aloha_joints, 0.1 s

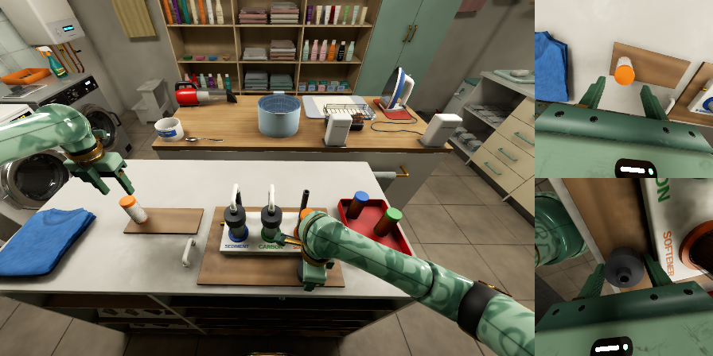R joints 35 28 -63 116 88 -130 -147, 325 -109 25, 0 -1 -100, 99 -12 0, 66. L joints 89 61 -93 81 119 -98 49, 498 433 163, 0 0 -100, -1 -100 0, 62. Torso joints 410. Base. Head 0 45. Camera 124 1 590, 71 0 -71, 1 -100 0
[1.550, 1.072, -1.629, 1.414, 2.073, -1.712, 0.863, 0.56, 0.609, 0.493, -1.092, 2.026, 1.530, -2.263, -2.573, 0.60, 0.410, 0.000, 0.000, 0.000, 0.007, 0.786]

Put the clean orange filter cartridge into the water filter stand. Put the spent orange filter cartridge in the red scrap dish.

[1.550, 1.071, -1.629, 1.414, 2.073, -1.713, 0.863, 0.56, 0.616, 0.494, -1.094, 2.032, 1.544, -2.271, -2.562, 0.65, 0.410, 0.000, 0.000, 0.000, 0.005, 0.786]
